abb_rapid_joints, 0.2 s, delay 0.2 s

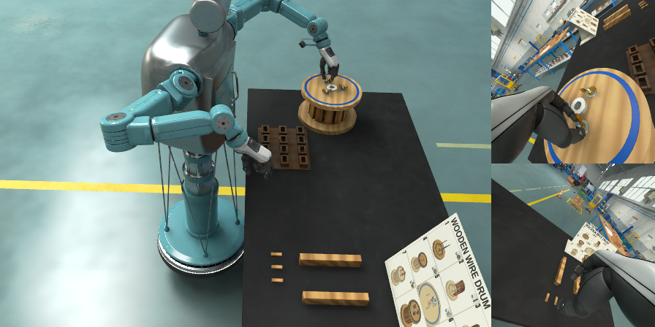R joints 61 108 -44 130 -92 61 -148, 364 -416 1164, 0 1 -100, 100 -1 0, 26, tips 16 18 124, 15 75 125, 6 43 74. L joints 97 80 -102 105 94 -44 -10, 470 375 1024, 0 0 -100, -85 53 1, 6, tips 16 -32 124, 16 -63 125, 6 -44 72. Torso joints 373. Base. Camera 582 -1382 2157, -18 70 -69, 96 28 2
T_ROB_R: MoveAbsJ [61.2,107.7,-43.8,130.3,-91.9,61.4,-148.2], vmax, fine, tool0;
T_ROB_R: g_MoveTo 25.8;
T_ROB_R: Set_thumb [15.5,18.4,124.2];
T_ROB_R: Set_index [15.5,75.0,125.3];
T_ROB_R: Set_middle [5.9,43.4,74.3];
T_ROB_L: MoveAbsJ [96.6,79.8,-102.2,104.7,93.6,-43.7,-9.8], vmax, fine, tool0;
T_ROB_L: g_MoveTo 6.4;
T_ROB_L: Set_thumb [16.2,-31.8,123.5];
T_ROB_L: Set_index [15.8,-62.8,124.6];
T_ROB_L: Set_middle [6.3,-43.6,71.8];
Set_torso [372.8];
Set_base [0.0,0.0,0.0];

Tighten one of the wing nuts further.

T_ROB_R: MoveAbsJ [61.2,107.8,-43.9,130.3,-91.8,61.3,-148.3], vmax, fine, tool0;
T_ROB_R: g_MoveTo 25.3;
T_ROB_R: Set_thumb [15.3,18.5,124.2];
T_ROB_R: Set_index [15.4,75.1,125.3];
T_ROB_R: Set_middle [5.7,43.5,74.2];
T_ROB_L: MoveAbsJ [91.4,71.8,-95.9,86.3,122.6,-60.9,-64.0], vmax, fine, tool0;
T_ROB_L: g_MoveTo 4.5;
T_ROB_L: Set_thumb [15.3,-32.1,123.3];
T_ROB_L: Set_index [15.6,-60.6,124.2];
T_ROB_L: Set_middle [6.3,-43.6,67.7];
